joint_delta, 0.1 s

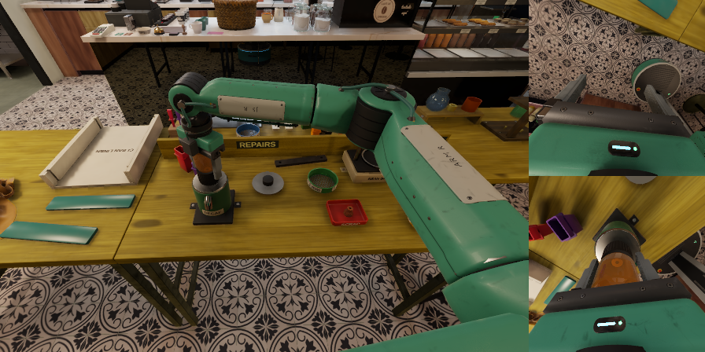R joints 93 8 -90 79 -87 90 -65, 612 63 161, 1 1 -100, -70 -72 -1, 68. L joints -53 84 79 112 96 -115 18, 379 571 274, 0 0 -100, 0 -100 0, 110. Torso joints 582. Base. Head -10 44. Camera 135 -11 577, 71 -13 -70, -17 -99 0

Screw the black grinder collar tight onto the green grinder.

R496502506500497500218500 B500500500 E501500
